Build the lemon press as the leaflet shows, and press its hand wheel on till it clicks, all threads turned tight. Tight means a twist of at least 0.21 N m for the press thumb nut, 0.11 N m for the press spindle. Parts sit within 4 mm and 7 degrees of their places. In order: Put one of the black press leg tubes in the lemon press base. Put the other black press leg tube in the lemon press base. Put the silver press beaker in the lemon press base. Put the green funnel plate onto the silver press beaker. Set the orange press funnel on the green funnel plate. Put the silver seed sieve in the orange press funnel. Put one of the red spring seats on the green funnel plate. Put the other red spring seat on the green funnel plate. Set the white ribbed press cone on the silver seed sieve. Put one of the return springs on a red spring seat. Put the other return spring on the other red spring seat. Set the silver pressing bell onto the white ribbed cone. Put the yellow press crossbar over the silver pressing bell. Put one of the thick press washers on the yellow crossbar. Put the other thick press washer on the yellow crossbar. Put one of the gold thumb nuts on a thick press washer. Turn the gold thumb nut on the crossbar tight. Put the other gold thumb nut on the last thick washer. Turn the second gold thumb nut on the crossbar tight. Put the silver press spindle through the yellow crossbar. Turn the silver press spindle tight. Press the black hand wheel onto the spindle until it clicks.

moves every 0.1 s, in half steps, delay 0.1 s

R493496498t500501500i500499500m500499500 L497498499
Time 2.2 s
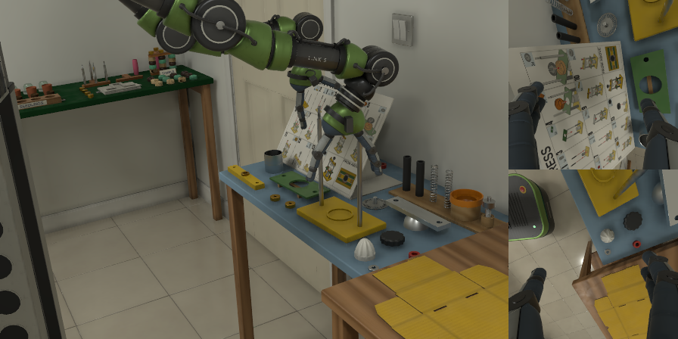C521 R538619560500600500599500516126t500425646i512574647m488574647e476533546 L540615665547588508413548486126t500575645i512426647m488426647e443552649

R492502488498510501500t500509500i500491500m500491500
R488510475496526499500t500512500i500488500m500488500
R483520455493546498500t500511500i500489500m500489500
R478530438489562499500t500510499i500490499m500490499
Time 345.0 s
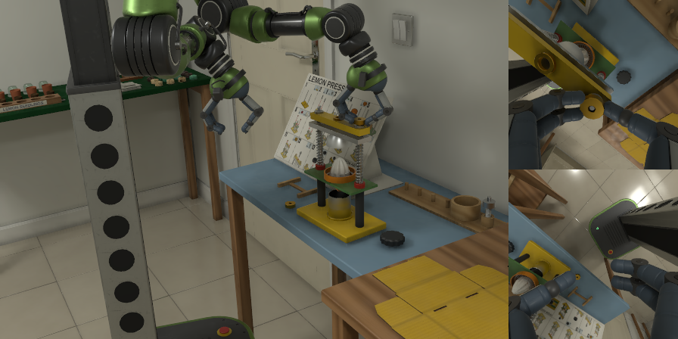C521 R478605595500600500402500521042t500470630i512529631m488529631e448537515 L552604593487599507589515457021t500519629i512482630m488482630e475542649

hold
L496498501500498500500t500496498i500503498m500503499
L496498501500492500500t500501500i500501500m500501500
L496498501500474500500t500502500i500498500m500498500
L497498503500450500500t500502500i500497500m500497500
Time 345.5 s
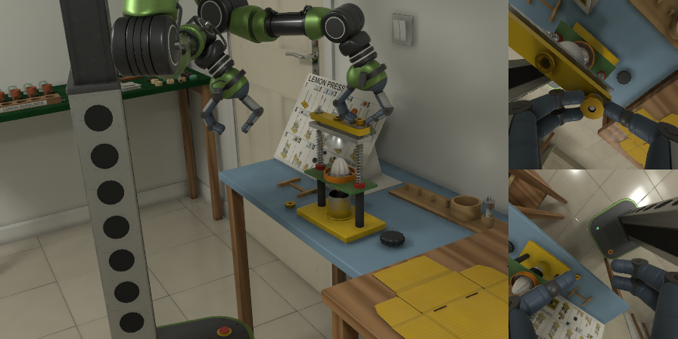C521 R478605595500600500402500521042t500470630i512529631m488529631e448537515 L552604593486599507590515459023t500521629i512481630m488482630e475542649

L497500503500416500500t500503500i500496500m500496500
L497500503500384500500
L498498501500364500500
L498496501500354500500
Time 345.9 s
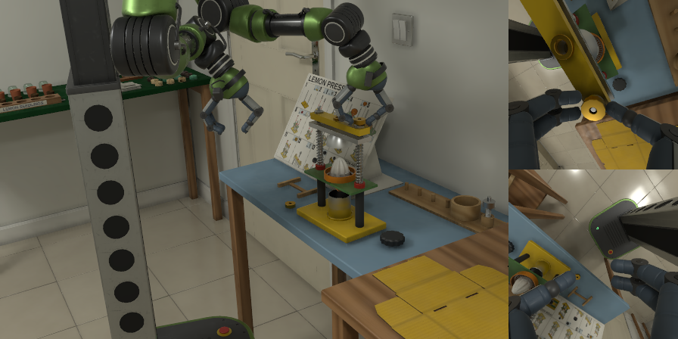C521 R478605595500600500402500521042t500470630i512529631m488529631e448537515 L552604593484599501599516494029t500524630i512478630m488478630e476541647

L500496500501352497500m500499500
L501496502501350497500i500499500
L501496502501350497500
L499498503502350499500
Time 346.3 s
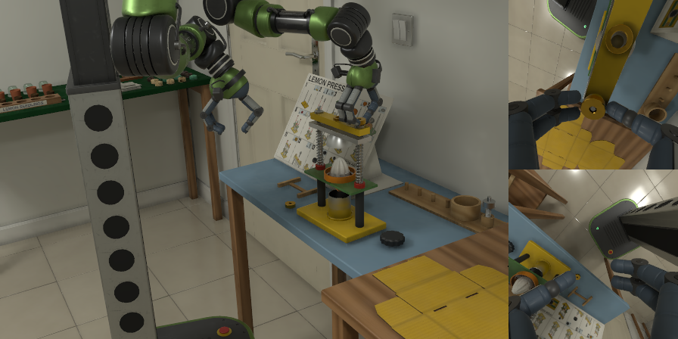C521 R478605595500600500402500521042t500470630i512529631m488529631e448537515 L552604592489599488565516575031t500525629i512477630m488477630e480536642

L499498503502350499500
L499498504503350501500
L499496504503350501500
L497496505501352502500
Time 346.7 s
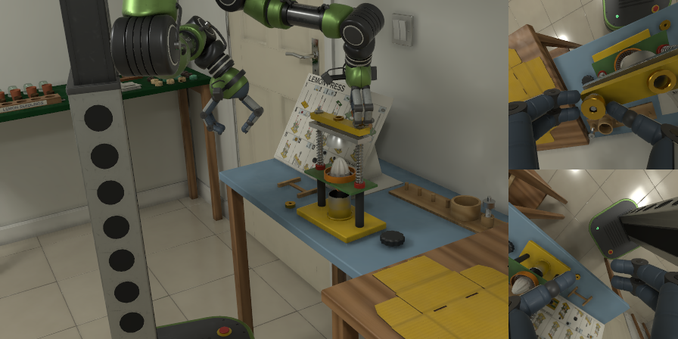C521 R478605595500600500402500521042t500470630i512529631m488529631e448537515 L552604592502599484488516598031t500525629i512477630m488477630e487527637

L497496503500352500500
L496498506500352500500
L497496505501350502500
L495498504501350502500
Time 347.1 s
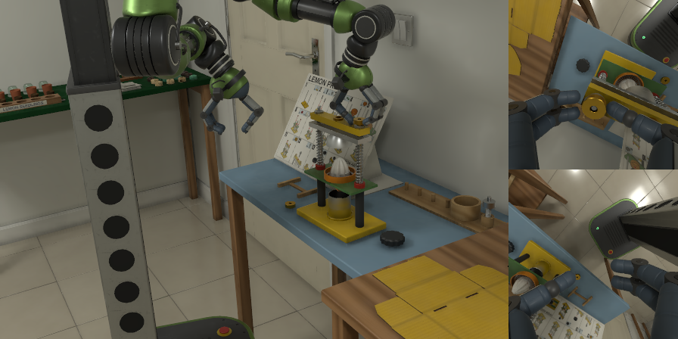C521 R478605595500600500402500521042t500470630i512529631m488529631e448537515 L553604592512599489427516566031t500525629i512477630m488477630e492522637

L497498503501350502500
L495498504501354502500
L494496502499374503500
L494498502499400503500
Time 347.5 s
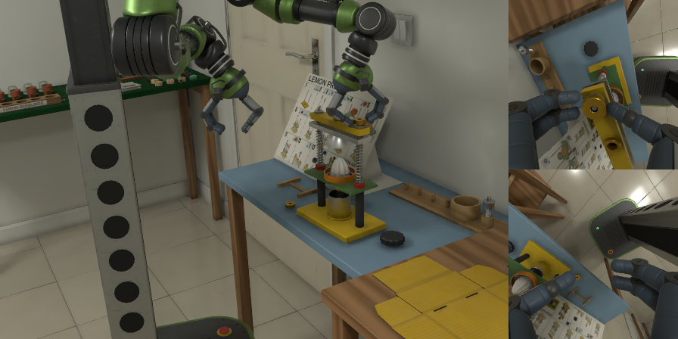C521 R478605595500600500402500521042t500470630i512529631m488529631e448537515 L553604593516599503403516482031t500525629i512477630m488477630e492525641

L494498502498438501500
hold
L497498503500488500500
L499498503
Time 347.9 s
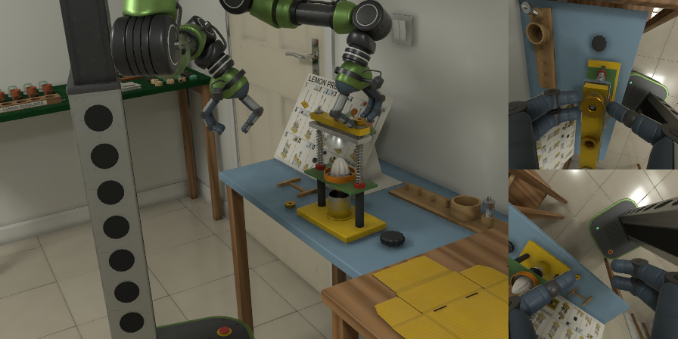C521 R478605595500600500402500521042t500470630i512529631m488529631e448537515 L552604593513599508415515449031t500525629i512477630m488477630e489530644

hold
hold
L498498501500502500500t500495500i500505500m500505500
L496498501500506500500
Lt500498500
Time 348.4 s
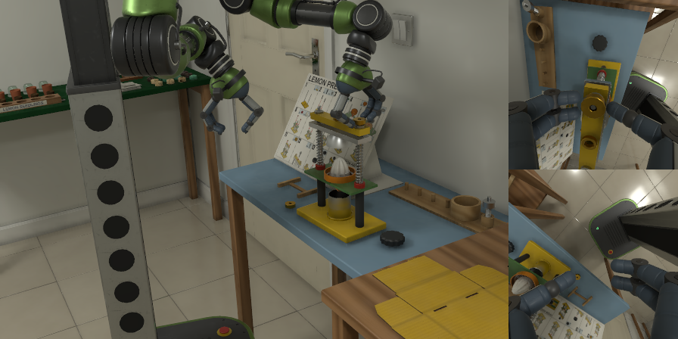C521 R478605595500600500402500521042t500470630i512529631m488529631e448537515 L552604593513599508416515448030t500524629i512477630m488478630e489530644

L499498503499510498500t500501499i500505500m500505500
L499498503499528498500i500500501m500502500
L499498503500550500500t500492496i500504498m500503498
L497498503500580500500t500485493i500508496m500507497
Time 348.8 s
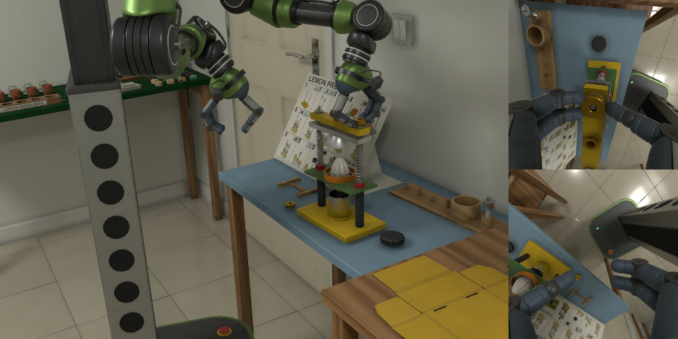C521 R478605595500600500402500521042t500470630i512529631m488529631e448537515 L553604593514599507413516454024t500523629i512482631m488483630e489530644

L497498503500602500500t500481489i500512493m500510494
L499498503500618500500t500484491m500510495
L499496503500624500500t500484491i500513493
L499496503500626500500t500485492i500513494
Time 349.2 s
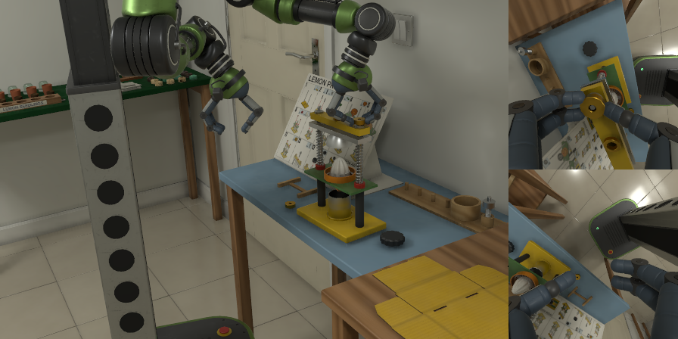C521 R478605595500600500402500521042t500470630i512529631m488529631e448537515 L552604593516599500401516501020t500519628i512482630m488484629e492525641

L499496503501628502500m500511495
L499496503501628502500
L497496503502626499500
L496496501502614499500
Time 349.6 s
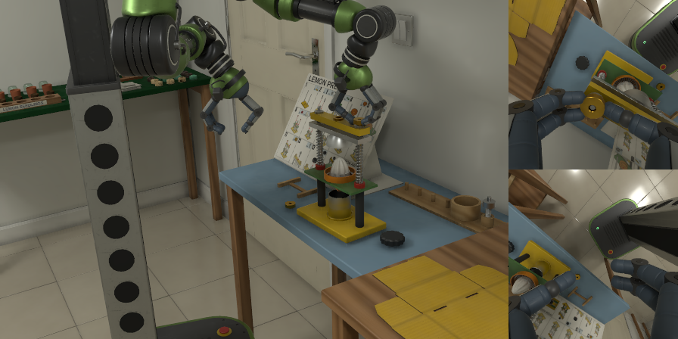C521 R478605595500600500402500521042t500470630i512529631m488529631e448537515 L553604593513599490420516557020t500519628i512482630m488484629e493521637

L496496501502598499500
L496496501502588499500
L496496501500582500500
L494498502500580500500
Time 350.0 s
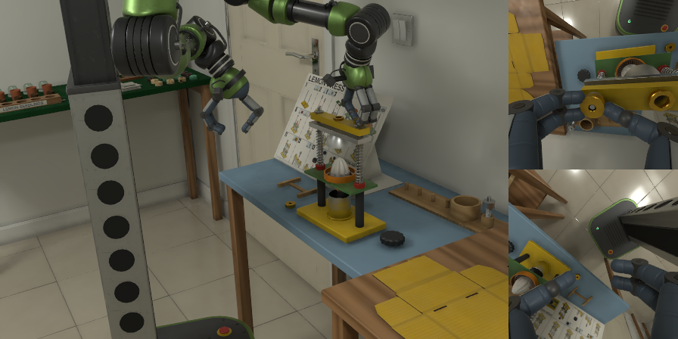C521 R478605595500600500402500521042t500470630i512529631m488529631e448537515 L553604592504599485473516595019t500519628i512482630m488484630e489524636

L494498502500580500500t500486493i500514493
L494498502500580500500
L494498502502576499500
L495498504502556499500
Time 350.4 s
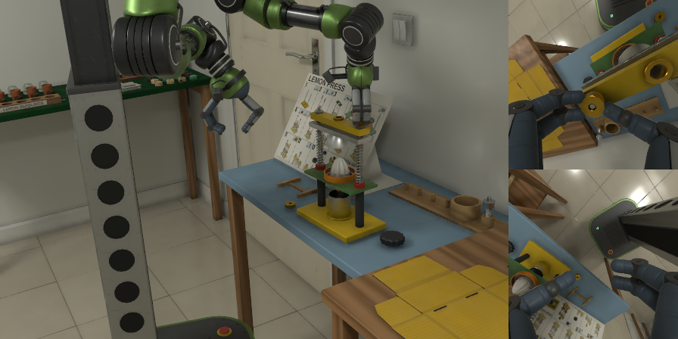C521 R478605595500600500402500521042t500470630i512529631m488529631e448537515 L553604592497599485516516597019t500519628i512481631m488484630e486529638

Li500515491
L493498504
hold
hold
